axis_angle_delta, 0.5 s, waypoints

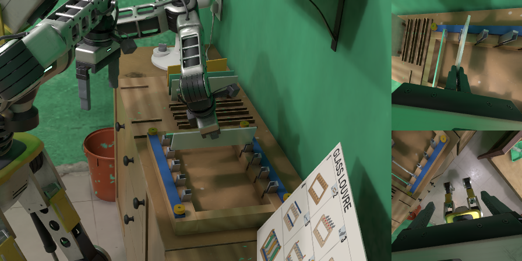R 278 -24 326, 0 0 -100, 0 -100 0, 110. L 457 239 136, 7 54 -84, 53 -73 -43, 5. Base. Camera 908 -1083 941, -31 81 -50, 92 38 5

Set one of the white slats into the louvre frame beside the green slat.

right position: 0.0 0.0 0.0
left position: -0.3 0.5 -1.1; rotation: 0.98 0.13 -0.14 0.2; gripper: 0.0
base: 0.0 0.0 0.0
